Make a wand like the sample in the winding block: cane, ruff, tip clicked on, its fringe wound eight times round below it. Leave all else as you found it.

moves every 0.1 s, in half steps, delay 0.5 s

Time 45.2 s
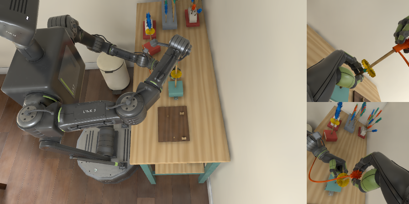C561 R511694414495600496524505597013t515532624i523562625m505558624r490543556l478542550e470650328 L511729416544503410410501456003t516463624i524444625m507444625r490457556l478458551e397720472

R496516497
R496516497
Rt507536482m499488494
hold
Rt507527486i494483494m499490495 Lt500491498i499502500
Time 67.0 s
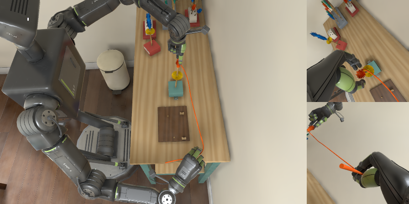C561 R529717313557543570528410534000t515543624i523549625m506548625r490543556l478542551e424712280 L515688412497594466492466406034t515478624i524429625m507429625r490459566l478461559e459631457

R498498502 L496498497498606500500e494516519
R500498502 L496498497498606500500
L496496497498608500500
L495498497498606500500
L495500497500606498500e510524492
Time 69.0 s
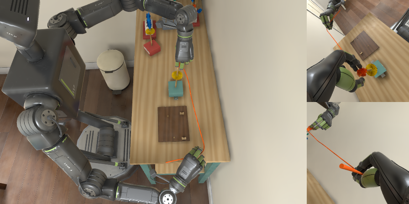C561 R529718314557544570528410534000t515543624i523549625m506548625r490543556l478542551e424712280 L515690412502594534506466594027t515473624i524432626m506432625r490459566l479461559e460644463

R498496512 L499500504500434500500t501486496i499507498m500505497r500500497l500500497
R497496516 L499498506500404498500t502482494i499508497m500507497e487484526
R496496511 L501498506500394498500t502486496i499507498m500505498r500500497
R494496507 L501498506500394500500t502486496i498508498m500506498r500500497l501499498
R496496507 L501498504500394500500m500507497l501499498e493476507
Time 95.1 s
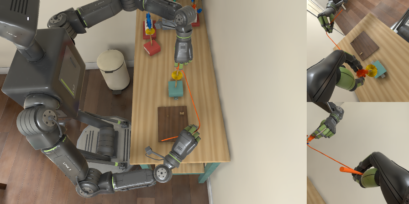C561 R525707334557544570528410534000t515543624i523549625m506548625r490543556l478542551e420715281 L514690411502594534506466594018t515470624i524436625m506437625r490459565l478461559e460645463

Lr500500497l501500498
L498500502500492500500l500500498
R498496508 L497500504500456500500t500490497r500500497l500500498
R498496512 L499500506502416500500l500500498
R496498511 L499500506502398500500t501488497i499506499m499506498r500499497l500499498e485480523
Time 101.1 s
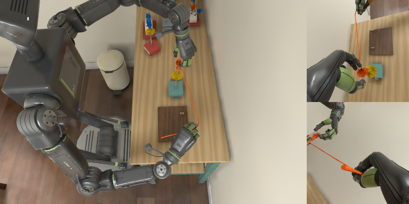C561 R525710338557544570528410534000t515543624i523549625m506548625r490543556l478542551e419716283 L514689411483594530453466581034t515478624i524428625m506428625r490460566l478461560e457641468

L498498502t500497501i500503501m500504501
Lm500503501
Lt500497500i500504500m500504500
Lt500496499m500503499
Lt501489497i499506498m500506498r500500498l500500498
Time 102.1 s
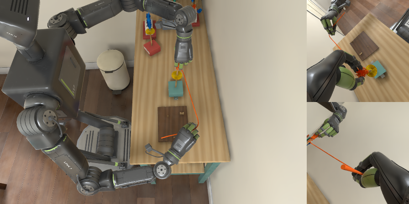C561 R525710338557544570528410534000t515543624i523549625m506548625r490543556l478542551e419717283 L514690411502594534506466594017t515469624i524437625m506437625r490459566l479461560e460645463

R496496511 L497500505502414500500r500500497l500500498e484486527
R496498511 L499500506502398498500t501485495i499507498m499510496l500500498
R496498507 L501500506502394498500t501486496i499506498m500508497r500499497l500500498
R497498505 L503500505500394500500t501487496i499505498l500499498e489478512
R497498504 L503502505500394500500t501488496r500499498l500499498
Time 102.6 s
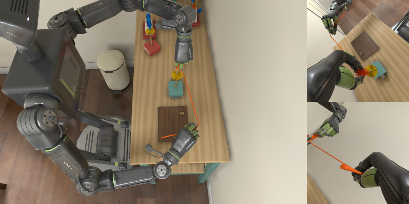C561 R525710338557544570528410534000t515543624i523549625m506548625r490543556l478542551e419717283 L514690411499594534499466594013t516466624i524439625m507438626r490460561l479460555e460645463

R497498504 L499500506500392500500t501489496i499504498m500507497r500499498
R497498505 L496500507502392500500l500499499
R499498506 L496502507502394500500t501487496r499499499e503476484
R499496506 L497500505500394500500t501484495i499505499m500508497r499499499e507476477
R497496504 L495500505500392502500
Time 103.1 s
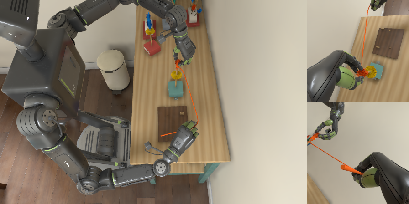C561 R524710340557544570528410534000t515543624i523549625m506548625r490543556l478542551e419717284 L514690412472594519422466553013t515467624i524439625m506439625r490459558l479459552e456640469

R497498504 L495500503500392502500t501483495
R497498505 L493502503502392502500e515490464
L491502502502394502500
R497496505 L492502500500394500500t505483495i500503499
R497498505 L492502498500392500500t505485495m500508497e516504464
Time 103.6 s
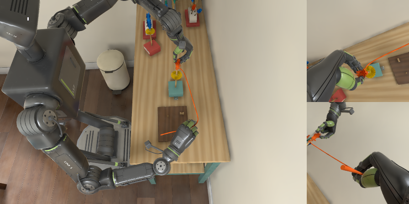C561 R524710341557544570528410534000t515543624i523549625m506548625r490543556l478542551e419717284 L514690412469594486414466462013t515468624i523440625m506439625r490458556l478458551e455634468

R497498505 L490502498500392502500i500502499e514502464
L491502496500400502500t505486496m500508497e511498468
R500498502 L493502494498438502500t506487496e509498477
L497502495498478502500t504484495i499503499m499509497
L498502498t505483494i499504499
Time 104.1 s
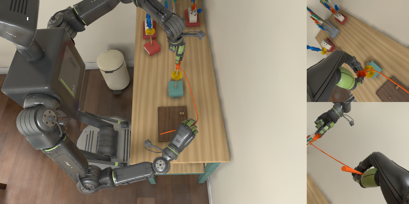C561 R524710342557544570528410534000t515543624i523549625m506548625r490543556l478542551e419717285 L514690413493594467477466409013t513468624i523441625m506438625r490457556l478458551e458632460

Lt505482494m499510496
hold
R498498498 L499502496t506483495
R499498494 L501502494
R499498494 Lt503490497i499502499m500506498
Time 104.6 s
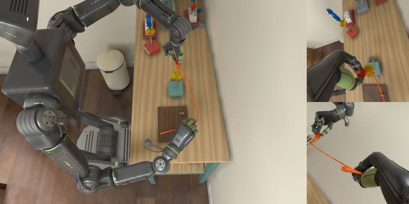C561 R524710343557544570528410534000t515543624i523549625m506548625r490543556l478542551e419718285 L513690413515594470541467415014t513468624i524441624m506438625r490457556l478458551e460631454

R499498496 L501500494t500499500i500501500m500501500
Lt500502500i500498500m500498500
Lt500504500i500496500m500496500
Lt501509500i500490500m500491500r500501502l500501501
Lt501509500i500489500m500491500r500501504l501502503
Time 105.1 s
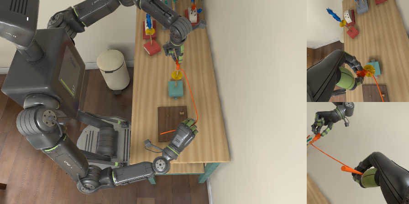C561 R524710342557544570528410534000t515543624i523549625m506548625r490543556l478542551e419718285 L513690413515594470541467415013t513468624i524441625m506438625r490457556l478458551e460631454

Lt502506500i500493500m500495500l501502505
Lr500501506l500500504
Lt501500500l500501503
L498494502r500501505l500500502
L500490502500520500500r500500502
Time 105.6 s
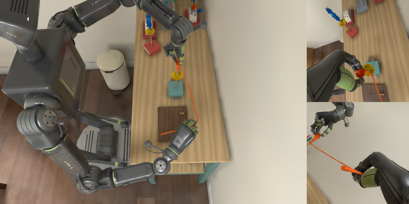C561 R524710342557544570528410534000t515543624i523549625m506548625r490543556l478542551e419718284 L514691412515594470541466415027t513474624i524433625m506431625r490458557l478459552e461631453

L502486502498562500500r500500502l501500502
R498500502 L502486502498594500500e489490522
L502492502500606500500e487490526
R498500502 L502498500500608500500l500500501
R498500502 L502498498498606500500
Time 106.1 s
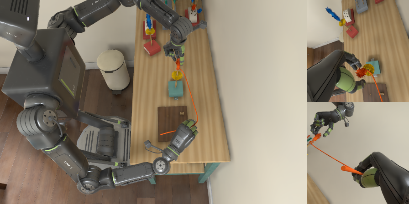C561 R524710342557544570528410534000t515543624i523549625m506548625r490543556l478542551e419718284 L514690412514594469539466414034t515478624i524429625m506428625r490460564l478461557e461631454

R498502502 L502498498498606500500
L501498496500606500500e490510527
R498500502 L499500496500606500500
R498500502 L499498494498606500500
R498502502 L499498496498606500500e496522518
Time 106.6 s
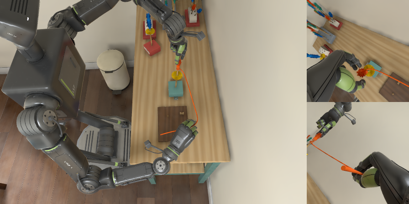C561 R524710342557544570528410534000t515543624i523549625m506548625r490543556l478542551e419718285 L514688412487594468466466413034t515478624i524429625m506428625r490460566l479461559e458630460

L496498497498606500500
R498500500 L495498497498606500500
R498500500 L495498495500608500500e505520497
R498502500 L495500497500608500500
L493508496498606500500
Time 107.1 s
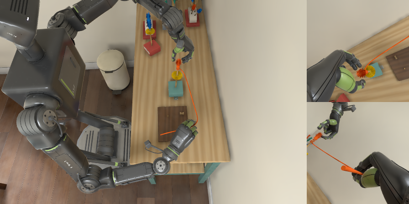C561 R524711342557544570528410534000t515543624i523549625m506548625r490543556l478542551e419718285 L514688411465594497407465492034t515478624i524429625m506428625r490460566l478461559e456634467

R498500500 L492512498498606500500t500499500i500499501
R498500502 L492506500498608498500t501493499i500501500m500502499r500500499l501500499e518518473
R498500502 L494500501498588500500t500491500i500508500m500509500r500500501l501500500e513510474
L496500501500544500500t500490500i500512500m500511500
Lt500501500i499500500m500499500r500500501
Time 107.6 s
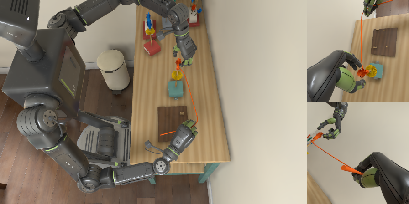C561 R524712342557544570528410534000t515543624i523549625m506548625r490543556l478542551e419718286 L514688411479594528444465575034t515478624i524429625m506428625r490460566l478461559e457640468

Lt501493498i499502499m500501499r500500498l500500499
Lt501489496i499504498m500503498r500500497l500500497
Lt501489498i500506499m500506499r500500497
Lr500500497l501500497
Lt500492498i499505499r500500497
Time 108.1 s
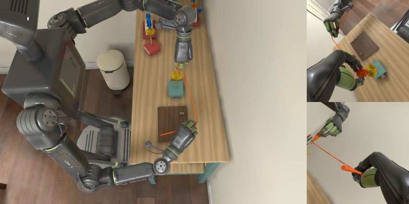C561 R524713342557544570528410534000t515543624i523549625m506548625r490543556l478542551e419718286 L514690411502594534506466594017t515469624i524436625m506437625r490460566l479461559e460644463

Lm500505499r500500497l501499498
L498500502t501491497i499505499m500505498r500500497l500500498
R497498504 L498500502500480500500l500500498
R496498507 L497500504500438500500r500499497l500500498
R496498511 L499500506502406500500m500505498l500499498e485482525
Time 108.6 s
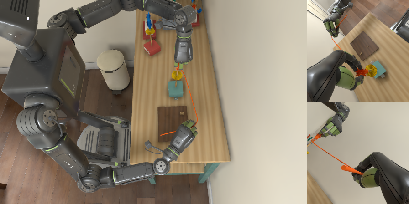C561 R524713342557544570528410534000t515543624i523549625m506548625r490543556l478542551e419718286 L514690411502594534506466594015t516466624i524436625m506436625r490460563l479461556e460644463

R496496509 L501500506502396498500t501489497i499506499m500506498r500499498
R497496505 L501500504500394498500t501490497i499505498m500505498r500499498l500499499
R497496504 L501500504500392500500t502489497m500506498l500499499
R497498505 L501500504500392500500t502487496i499506498m500507497r500499499e493476503
R499498506 L501500506500394500500t502486495r499499499
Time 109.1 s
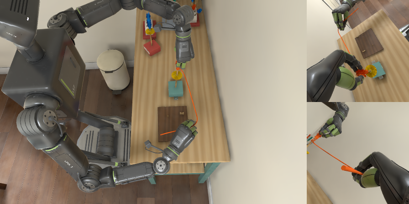C561 R524713343557544570528410534000t515543624i523549625m506548625r490543556l478542551e419719286 L514690412491594533477466591014t515466623i523437625m506436625r490460559l479460553e459644465

R497498505 L499500506502394500500r499498499
R497496505 L497500505502392500500m500508497e506476479
L495500505500392500500
R497498504 L495500505500394500500
R497498505 L493500505502394502500e513488468
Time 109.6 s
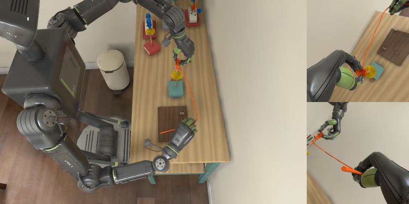C561 R524713344557544570528410534000t515543624i523549625m506548625r490543556l478542551e419719286 L514690412468594510410466529014t515466623i523437625m506436625r490458556l478458551e455638470

R499498506 L493500503502392502500
R499498506 L493500503500392500500
R497498505 L492502500500394500500e513498466
R497496505 L490502500500394502500e514498464
R497496505 L492500498500392502500t504486496e513504466
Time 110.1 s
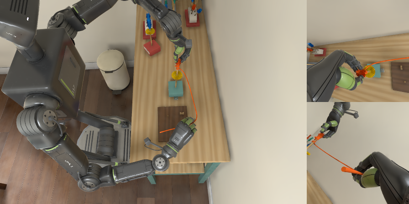C561 R523713345557544570528410534000t515543624i523549625m506548625r490543556l478542551e419719287 L514690412475594478428466439014t515466623i523438625m506436625r490457556l478458551e456633466

L495500497500412502500
R498498502 L494500499500456502500
hold
L498502500
L498502500498500500500
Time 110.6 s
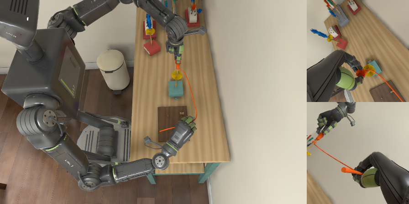C561 R523712347557544570528410534000t515543624i523549625m506548625r490543556l478542551e419719287 L513690413506594467514466407014t514466623i523438625m506436624r490457556l478458551e459631457

Lt505486495
hold
hold
R498498498 L501500496
R499498494 L503500496t503489497i499504499m500506498
